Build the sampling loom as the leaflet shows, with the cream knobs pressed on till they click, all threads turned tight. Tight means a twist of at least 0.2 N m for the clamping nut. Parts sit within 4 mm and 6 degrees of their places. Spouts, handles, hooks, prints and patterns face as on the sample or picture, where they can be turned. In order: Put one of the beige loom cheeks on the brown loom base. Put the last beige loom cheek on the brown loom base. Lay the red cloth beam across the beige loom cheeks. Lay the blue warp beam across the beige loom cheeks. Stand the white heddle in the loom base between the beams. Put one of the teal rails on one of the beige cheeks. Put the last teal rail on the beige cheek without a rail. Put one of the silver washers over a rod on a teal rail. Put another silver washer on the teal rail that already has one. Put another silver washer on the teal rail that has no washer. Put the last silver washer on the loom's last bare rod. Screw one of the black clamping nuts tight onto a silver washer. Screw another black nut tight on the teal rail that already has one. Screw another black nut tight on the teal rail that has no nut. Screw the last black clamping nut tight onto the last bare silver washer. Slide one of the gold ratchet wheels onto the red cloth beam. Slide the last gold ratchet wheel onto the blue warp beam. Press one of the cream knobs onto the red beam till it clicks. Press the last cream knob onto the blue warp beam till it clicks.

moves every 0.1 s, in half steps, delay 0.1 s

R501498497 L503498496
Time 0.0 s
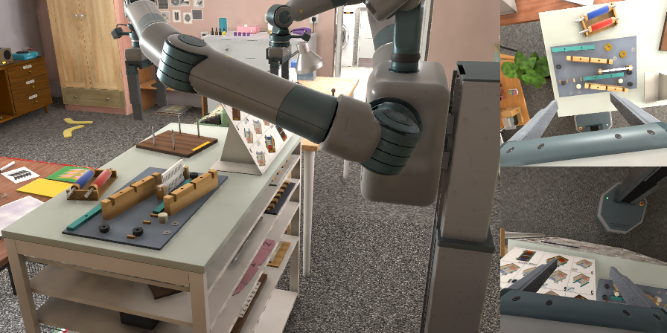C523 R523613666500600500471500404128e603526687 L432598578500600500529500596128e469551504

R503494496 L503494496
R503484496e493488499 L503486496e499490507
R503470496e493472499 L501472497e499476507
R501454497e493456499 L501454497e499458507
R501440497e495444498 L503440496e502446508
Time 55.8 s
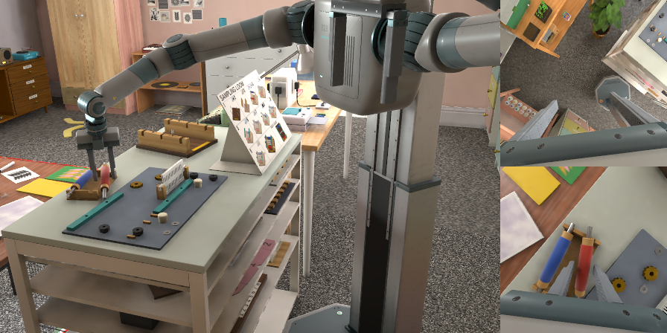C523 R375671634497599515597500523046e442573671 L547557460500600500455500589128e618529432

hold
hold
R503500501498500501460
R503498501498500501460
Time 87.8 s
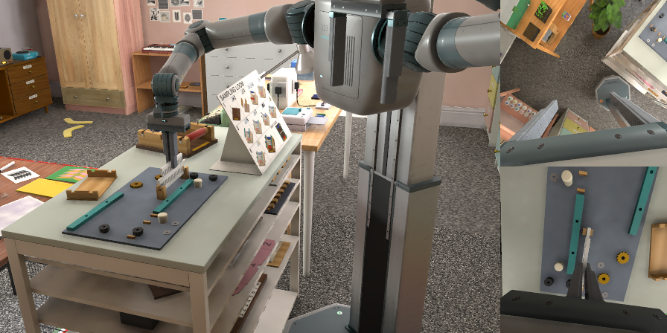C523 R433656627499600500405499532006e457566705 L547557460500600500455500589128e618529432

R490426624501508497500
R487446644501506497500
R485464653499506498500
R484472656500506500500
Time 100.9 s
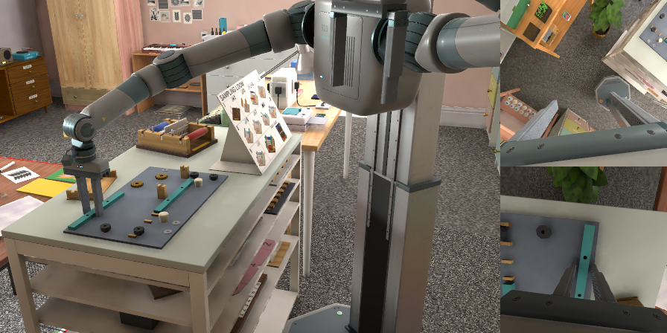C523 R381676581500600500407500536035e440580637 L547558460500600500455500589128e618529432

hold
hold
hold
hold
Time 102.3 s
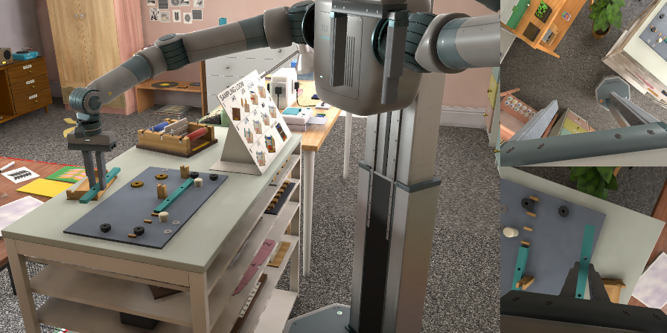C523 R384659594499600500401499513021e438569657 L547557460500600500455499589128e618529432

R542474651501462497500e534470634
R544476650501462497500e541470630
R544478650501460497500e548470625
R544478650499460498500
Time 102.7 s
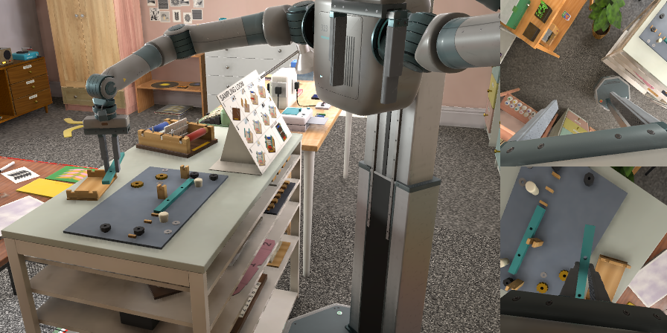C523 R390655616499600500400499492021e443565680 L547557460500600500455500589128e618529432

R544480650499460498500
R543478648499462498500
R543478648500462500500
R541478649502462499500
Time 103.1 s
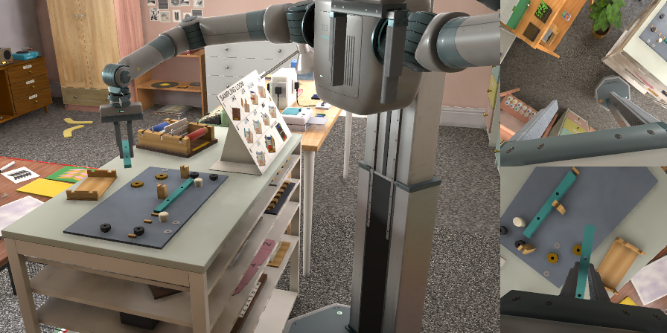C523 R396652639500600500404500471021e452561699 L547557460500600500455500589128e618529432

R541478649502460499500
R541478649502460499500
R543478648500460500500
R543478648500462500500
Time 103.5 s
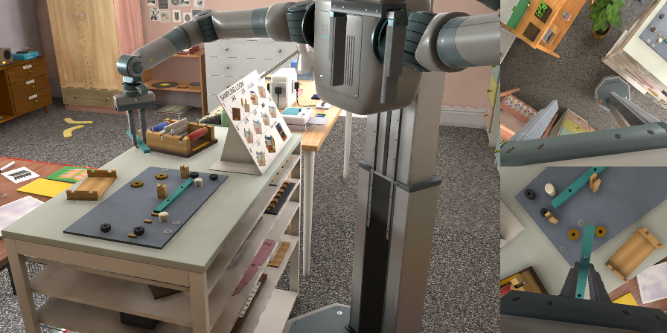C523 R402649661500600500412500452021e464557715 L547557460500600500455500589128e618529432

R543478648500462500500
R543476648500462500500
R541478649502462499500
R541484649502462499500
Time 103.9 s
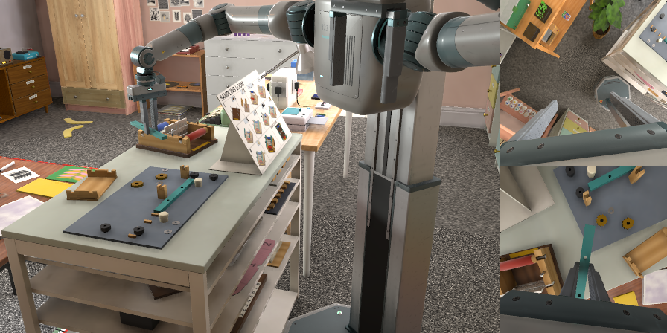C523 R408646683500600500424500435021e477553728 L547557460500600500455500589128e618529432

R539494643502462499500
R536512623500462500500
R530530598500462500500
R520538563502468499500
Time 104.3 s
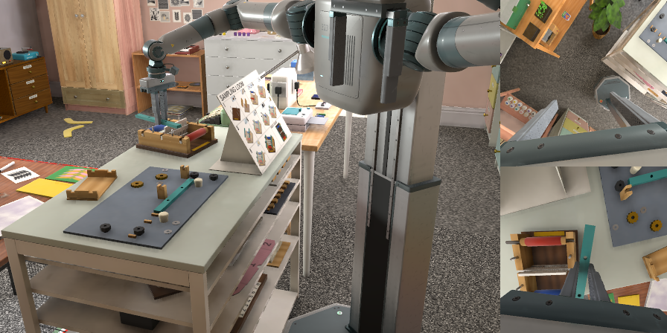C523 R414645705500600500438500422021e489550735 L547557460500600500455500589128e617529432

R509538533502478499500
R505528513
R503520503
hold
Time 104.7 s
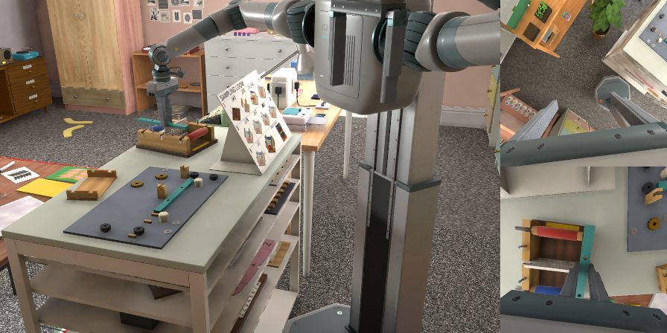C523 R416651713501600500450500414021e490550736 L547557460500600500455500589128e617529432

hold
hold
hold
hold
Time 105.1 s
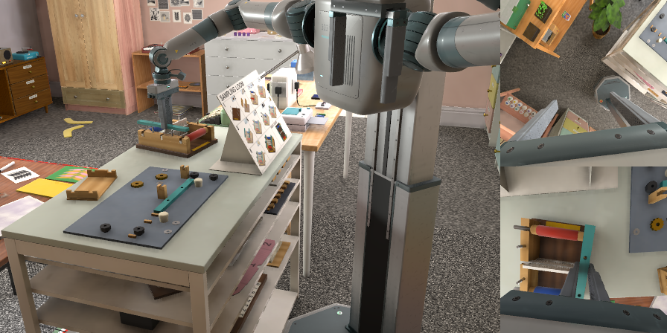C523 R416652713501600500450501413021e490550736 L547557460500600500455500589128e617529432

hold
hold
R501498497
R503496497
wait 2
R502498499
hold
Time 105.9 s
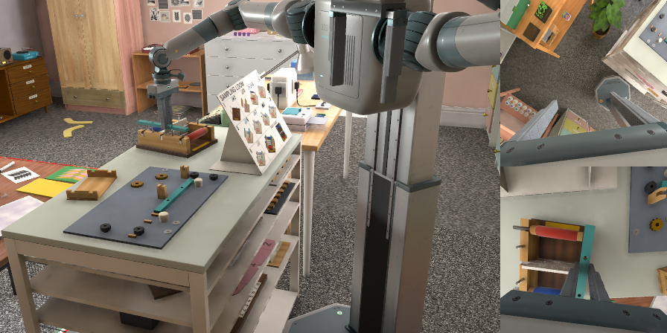C523 R416652713501600500450501413021e490550736 L547557460500600500455500589128e617529432

R502498499
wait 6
R502500499
R500504500501498502500
R500508500
R500510500
R500512500
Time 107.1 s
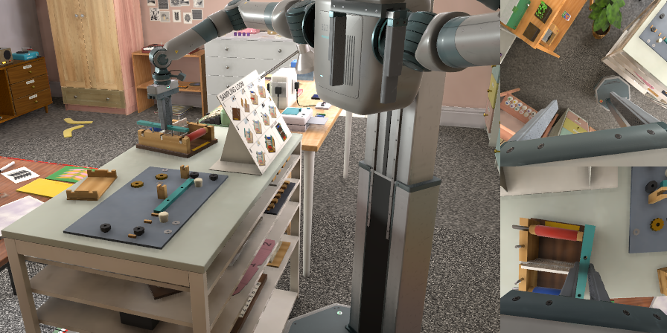C523 R416653713500600500451501413021e490550736 L547557460500600500455500589128e617529432

R500512500
R502514499
R503514501
R503514501
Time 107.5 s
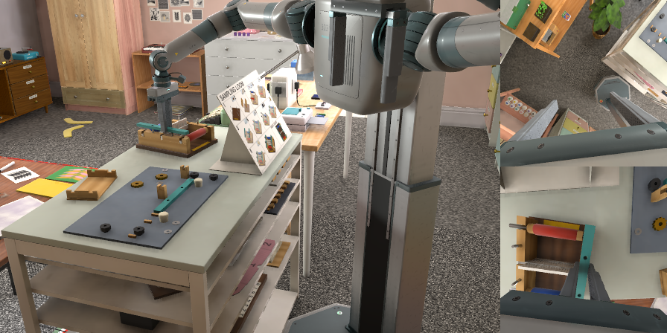C523 R415655713500600501451500413021e489551736 L547557460500600500455500589128e617529432

R503512501
R502512499
R504512499
R502512499
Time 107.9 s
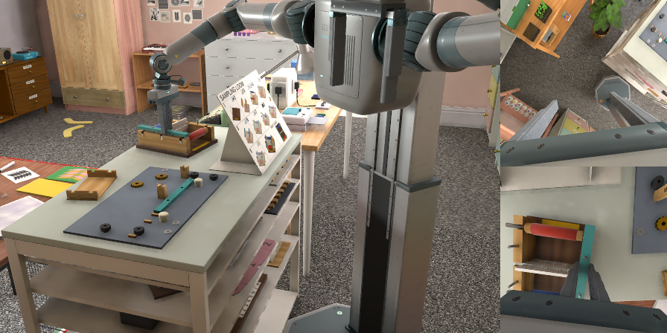C523 R416658713500600500451500413021e488551735 L547557460500600500455500589128e617529432

hold
hold
hold
hold
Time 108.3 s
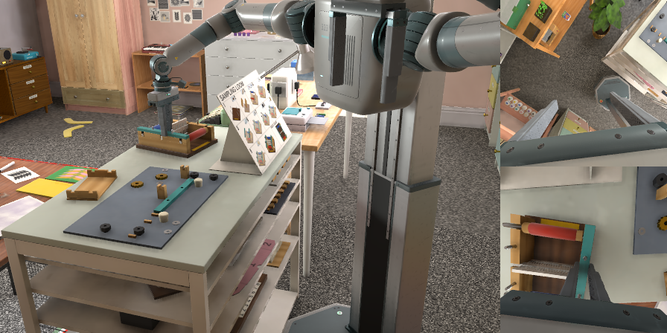C523 R415659713500600501451500413021e488552735 L547557460500600500455500589128e617529432

R504498499498500501513
hold
hold
R503498501500500500500
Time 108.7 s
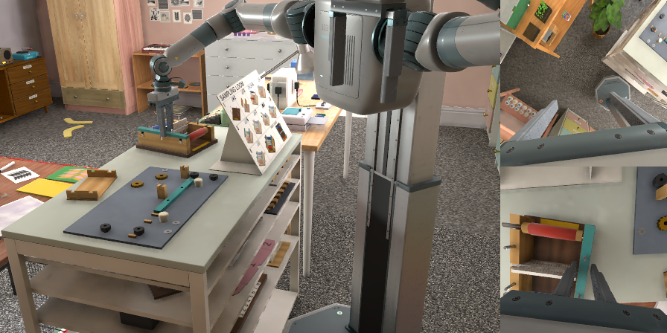C523 R416659713500600500451500413034e488552735 L547557460500600500455500589128e617529432

hold
hold
hold
R502476499
R503456497500502500500
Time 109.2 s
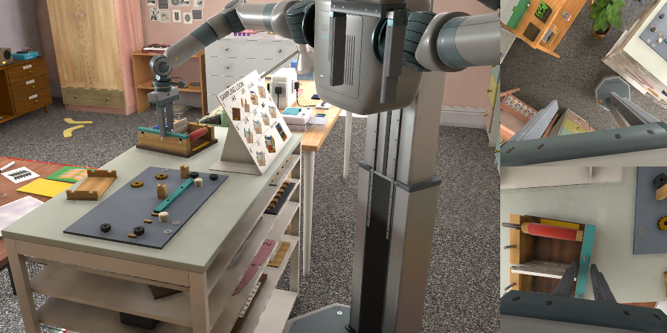C523 R416659713500600500451500413034e488552735 L547557460500600500455500589128e617529432

R505438490500514500500
R509434478500526500500
R516446448500538500500
R522462418500542500500
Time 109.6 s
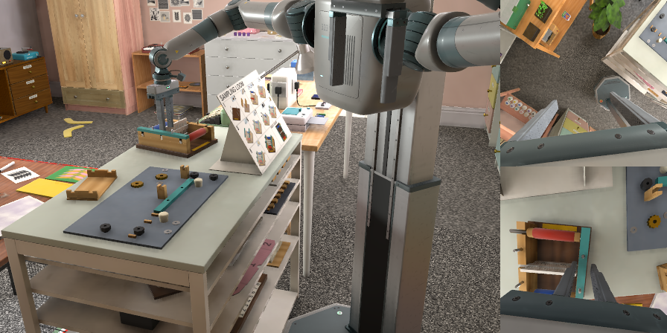C523 R416651711500600500444500417034e490550736 L547557460500600500455500589128e617529432

R529480388500544500500
R531494371500542500500
R534502359500544500500
R537508356500546500500
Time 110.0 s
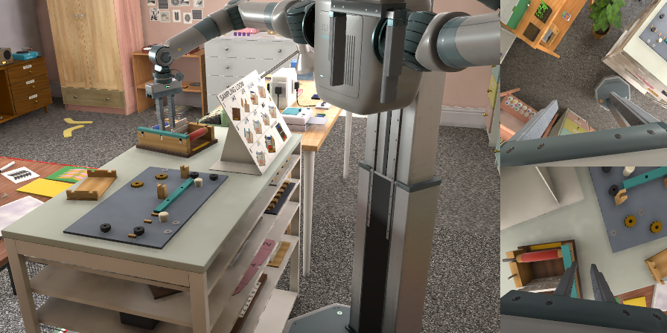C523 R420648695500600501427500431034e489550736 L547557460500600500455500589128e617529432

R538510353498548501500
R538512353498550501500e439520460
R538512353498550501500e432522451
R536510354498550501500e428520445
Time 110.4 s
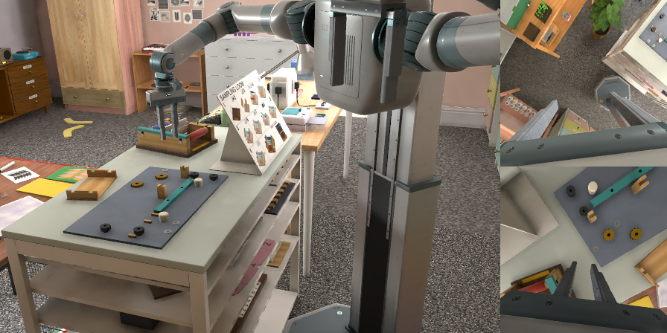C523 R425650673499600501413500452034e482553731 L547557460500600500455500589128e617529432

R536510354498550501500
R537510356499550498500
R537510356499550498500
R539512355499548498500
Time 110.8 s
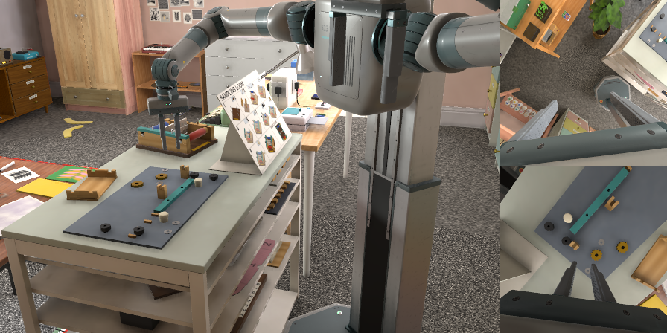C523 R430652651500600500403500476034e471556723 L547557460500600500455500589128e617529432

R537514356498548501500
R538518358498546501500e423536400
R534528367498546501500
R531540381500546500500
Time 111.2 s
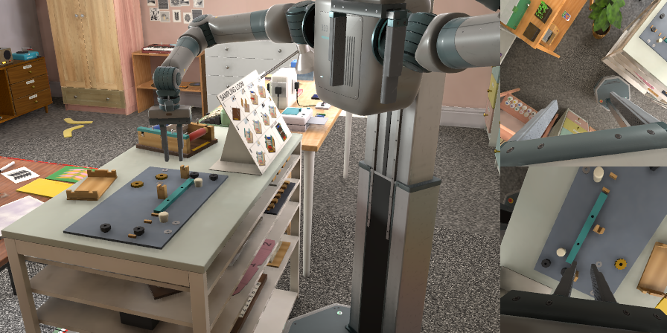C523 R436654629500600500400500501034e459562709 L547557460500600500455500589128e617529432

R525552409500546500500
R518558437498544501500
R511554464498534501500
R507544483498522501500
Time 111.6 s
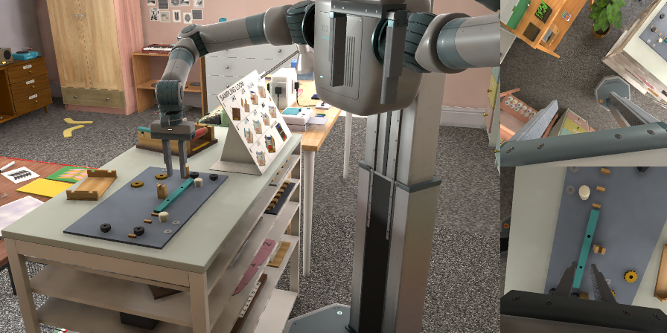C523 R439662615500600501403500524034e451568696 L547558460500600500455500589128e617529432

R502532495498512501500
R502522499
R501512502
hold
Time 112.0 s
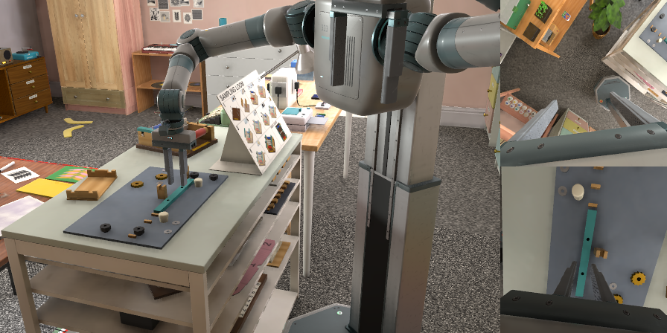C523 R439667613500600500405500531034e451572693 L547557460500600500455500589128e618529432

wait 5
R501500504
hold
hold
R502514506
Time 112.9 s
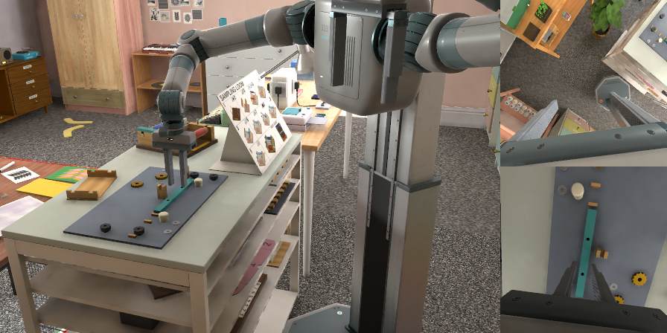C523 R439668613500600500405500531034e451573694 L547557460500600500455500589128e617529432

R501528510
R501538510
R501538508
R501532504
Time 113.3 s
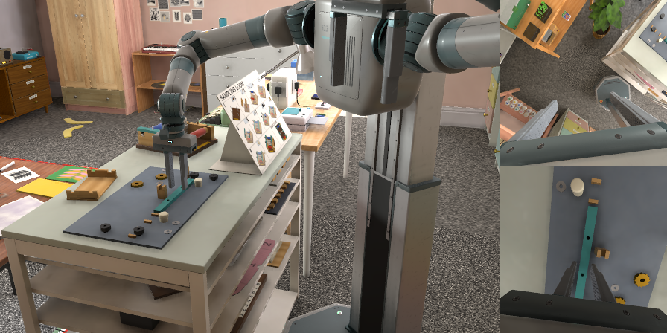C523 R439671614500600500405500531034e451574694 L547557460500600500455500589128e617529432

R501524502
hold
R501506502
hold
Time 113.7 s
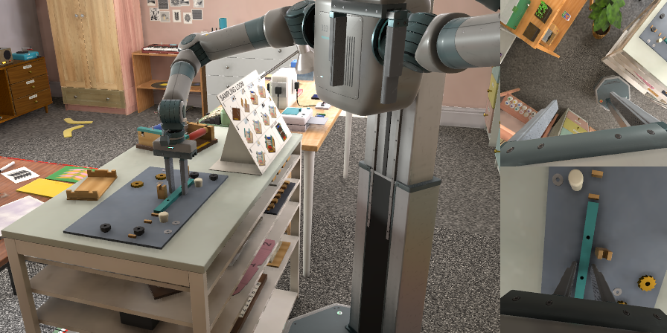C523 R439676615500600500405500531034e452576693 L547557460500600500455500589128e617529432

R503500501500500500466
hold
hold
hold
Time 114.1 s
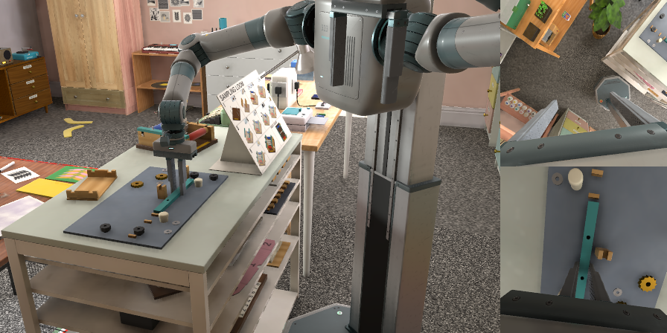C523 R439676615500600500405500531021e452576693 L547557460500600500455500589128e617529432

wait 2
R501476502
R501452502e495474504
R501416502500504500500e495458510
R501390504500510500500e498448518
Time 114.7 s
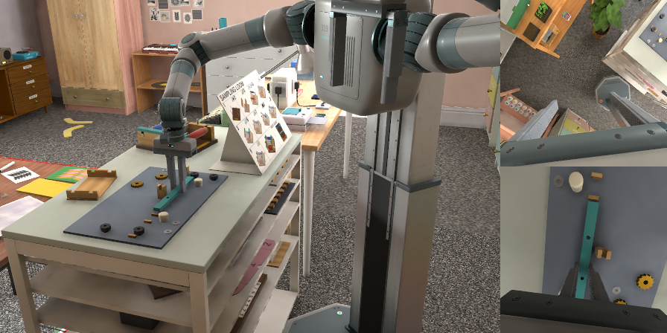C523 R439673615500600500405500531021e452575693 L547557460500600500455500589128e617529432

R504384518500524500500e506448530
R502392535500536500500e517452543
R502412567500546500500e533452565
R499430596500548500500
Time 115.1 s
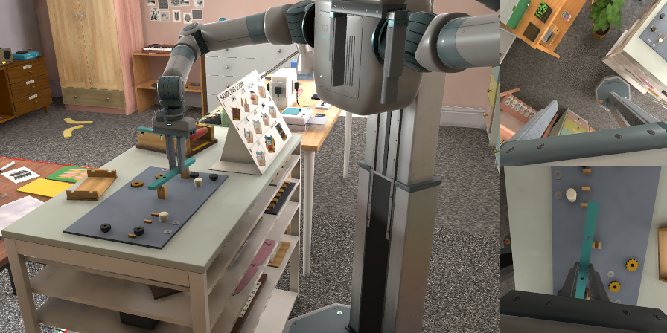C523 R439656617499600500410500543021e452567698 L547557460500600500455500589128e618529432

R500452623500550500500
R498468640500548500500
R499480651502550499500
R499486655502550499500
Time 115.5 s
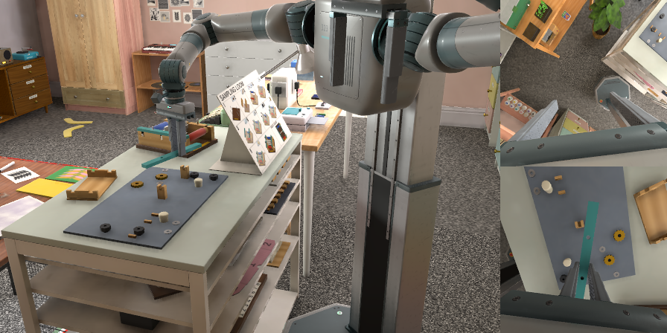C523 R439649635499600500424500565021e462561712 L547557460500600500455500589128e618529432

R499488655500550500500
R499488657500550500500
R499488657500550500500
R499488657501550502500
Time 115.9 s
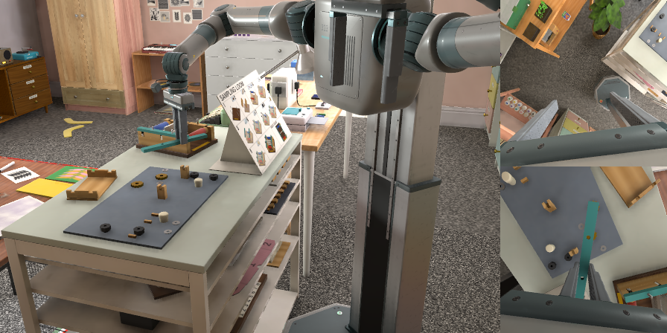C523 R438647659500600500443500582021e477555728 L547557460500600500455500589128e617529432

R499488657503550501500
R499488657503550501500
R497488658503550501500e588468546
R497488658501550502500e585474538
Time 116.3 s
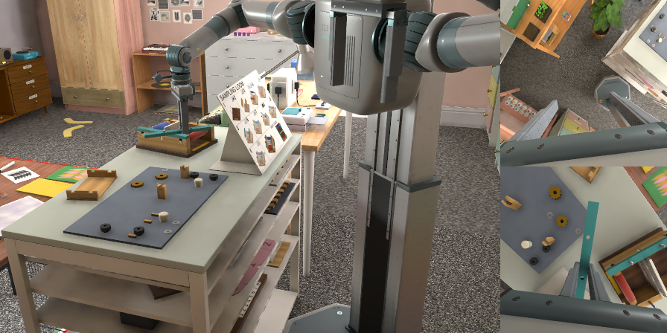C523 R438646682499600500467500594021e493549738 L547557460500600500455500589128e617529432

R499490655501550502500
R499488655500550500500
R501488656500550500500
R499488657500550500500
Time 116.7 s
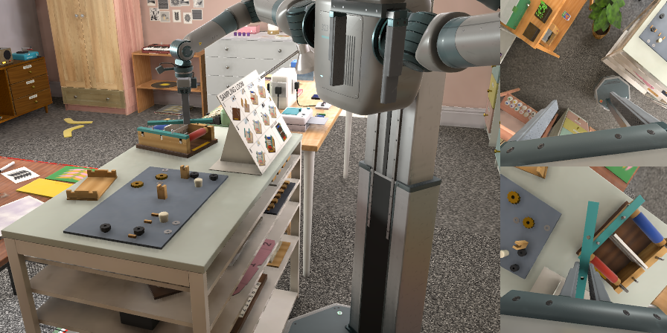C523 R437644706500600500493500600021e505544743 L547557460500600500455500589128e617529432

R499488657501550502500e543488513
R499490655503548501500e537492510
R499498651503546501500e528498507
R500508640503546501500e514502504
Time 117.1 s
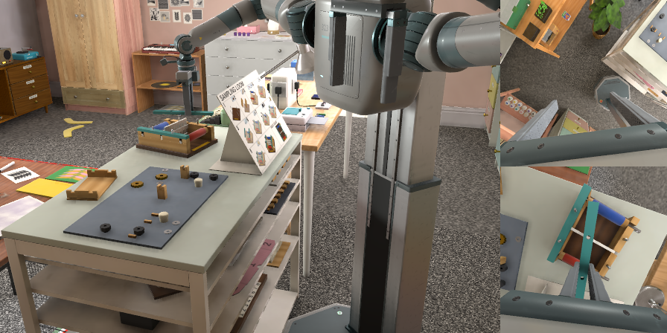C523 R436643730500600500519500598021e513542745 L547557460500600500455500589128e617529432

R500524616503546501500
R501534589503546501500
R502540554503536501500
R502538529503526501500
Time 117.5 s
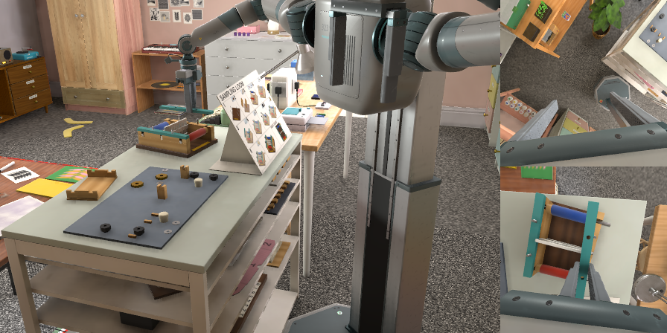C523 R436647747500600500542500591021e514543746 L547557460500600500455500589128e617529432

R501530510
R503520503
hold
hold
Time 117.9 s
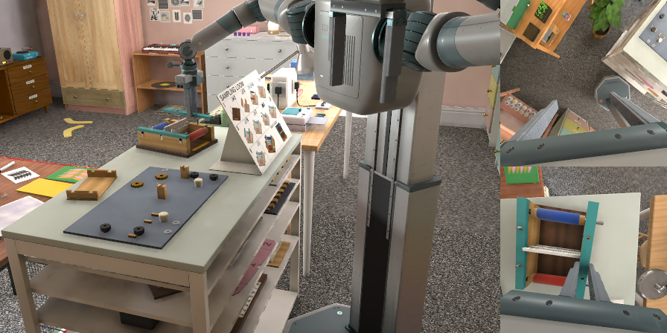C523 R436652749499600501549499587021e512543745 L547557460500600500455500589128e617529432

R502500499498500501500
hold
hold
hold
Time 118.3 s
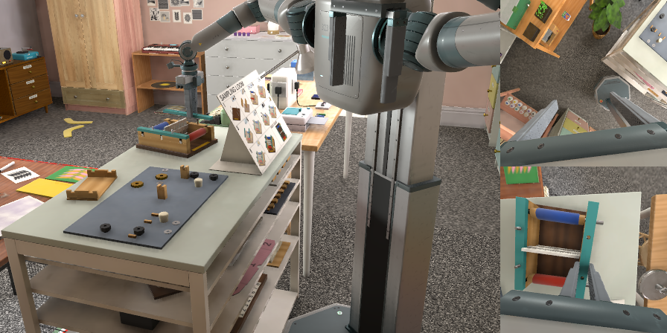C523 R436652750499600501549500587021e511543745 L547557460500600500455500589128e617529432

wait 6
R505498496
R506502494
R509506495
R507508495
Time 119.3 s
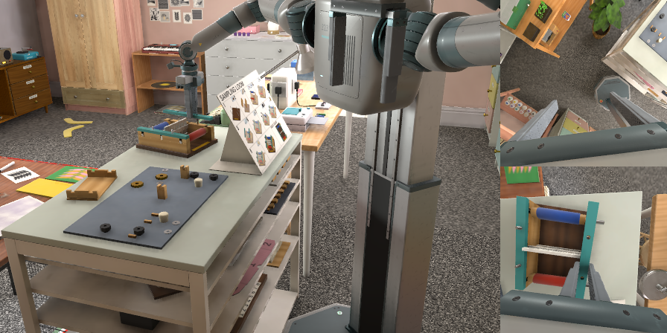C523 R436653749499600501549500587021e511543745 L547557460500600500455500589128e617529432

R504510499
R502512499
R502512499
R502512499
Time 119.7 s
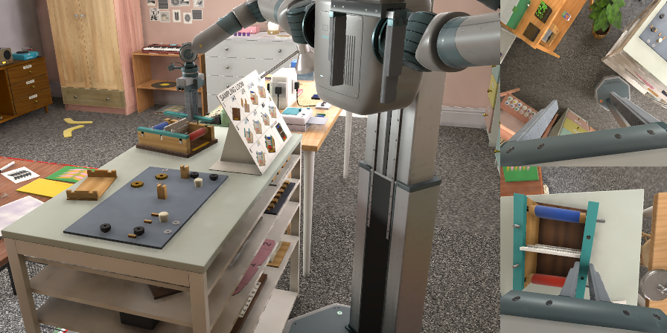C523 R437654749499600501549500587021e511544745 L547557460500600500455500589128e617529432

R502512499
R502512499
R504512499
R504512499
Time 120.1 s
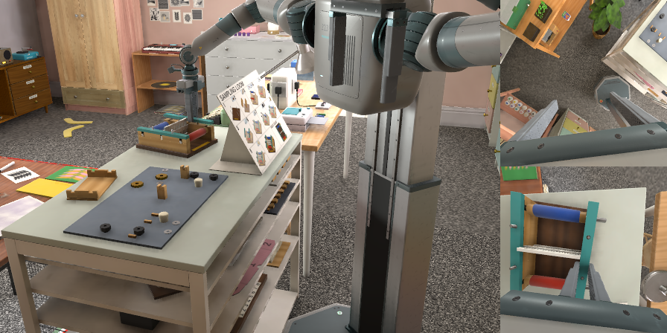C523 R437657749499600500549500587021e510544745 L547557460500600500455500589128e617529432

R502498499
hold
hold
hold
